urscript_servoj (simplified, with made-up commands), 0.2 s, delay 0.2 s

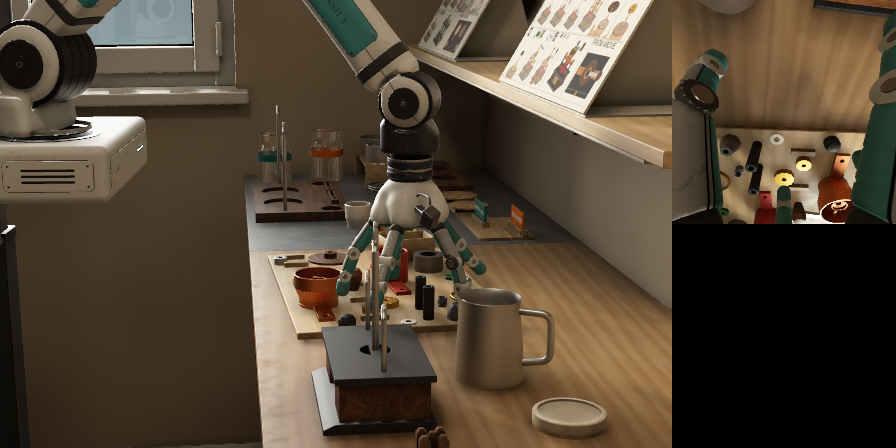R joints 16 38 104 0 38 -154, 570 -147 76, 1 0 -100, -73 68 0, 158, tips 0 -90 147, 112 -37 130, 53 73 147, -53 72 147, -109 -36 133. Torso joints 722. Base. Camera 471 -1559 488, 0 97 -22, 100 0 -1
servoj([0.2838, 0.6640, 1.8152, 0.0079, 0.6553, -2.6800])
rq_move(0)
set_thumb([0.000, -0.090, 0.147])
set_index([0.112, -0.037, 0.130])
set_middle([0.053, 0.073, 0.147])
set_ring([-0.053, 0.072, 0.147])
set_little([-0.109, -0.036, 0.133])
set_torso([0.722])
set_base([0.000, 0.000, 0.0000])

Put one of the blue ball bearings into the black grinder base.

servoj([0.2609, 0.6347, 1.8531, 0.0064, 0.6476, -2.6694])
rq_move(40)
set_thumb([0.000, -0.073, 0.147])
set_index([0.113, -0.037, 0.129])
set_middle([0.043, 0.060, 0.147])
set_ring([-0.043, 0.060, 0.147])
set_little([-0.112, -0.037, 0.129])
set_base([0.000, 0.000, 0.0002])
